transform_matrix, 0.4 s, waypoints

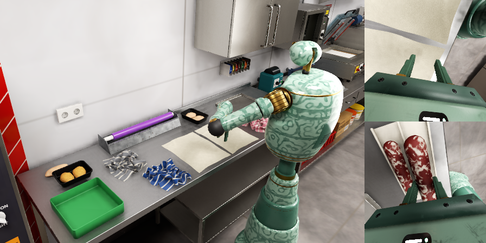R 343 -619 88, 0 1 -100, -100 8 0, 37. L 360 203 102, 0 0 -100, -100 0 0, 49. Base. Camera -657 1504 1105, 64 -60 -48, -67 -74 3
right matrix: -0.076 -0.997 -0.003 0.343 -0.997 0.076 0.009 -0.619 -0.008 0.004 -1.000 0.088; gripper: 0.037
left matrix: -0.004 -1.000 -0.004 0.360 -1.000 0.004 -0.003 0.203 0.003 0.004 -1.000 0.102; gripper: 0.049
base: 0.000 0.000 0.000

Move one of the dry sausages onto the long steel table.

right matrix: -0.059 -0.998 -0.004 0.355 -0.998 0.059 0.004 -0.461 -0.004 0.004 -1.000 0.118; gripper: 0.034
